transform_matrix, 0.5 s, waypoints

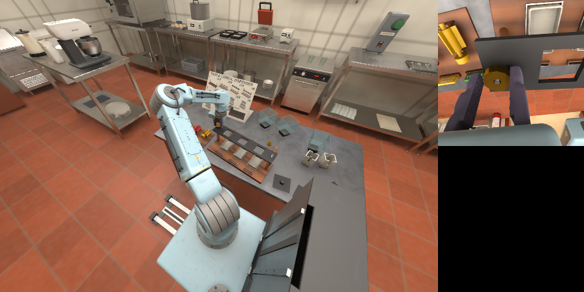R 330 -476 162, 0 0 -100, -100 -2 0, 35. Base. Camera -20 118 777, 34 -55 -76, -85 -52 0
matrix: 0.022 -1.000 -0.001 0.330 -1.000 -0.022 0.000 -0.476 0.000 0.001 -1.000 0.162; gripper: 0.035
base: 0.000 0.000 0.000

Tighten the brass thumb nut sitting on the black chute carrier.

matrix: 0.059 -0.998 -0.002 0.326 -0.998 -0.059 -0.001 -0.477 0.001 0.002 -1.000 0.163; gripper: 0.044
